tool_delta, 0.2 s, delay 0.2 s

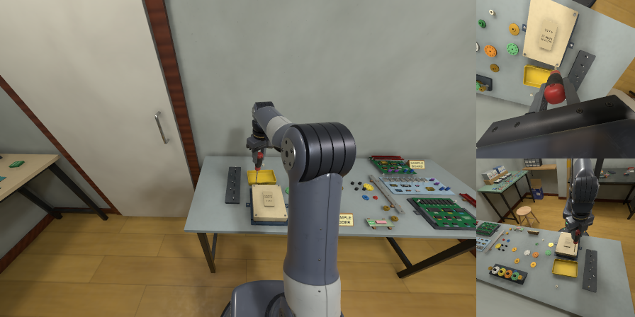R 92 461 549, 1 100 1, -83 1 -56, 31. Base. Camera 1504, 0 64 77, 100 0 0

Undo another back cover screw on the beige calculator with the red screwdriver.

R497505500500500524491 B500500500
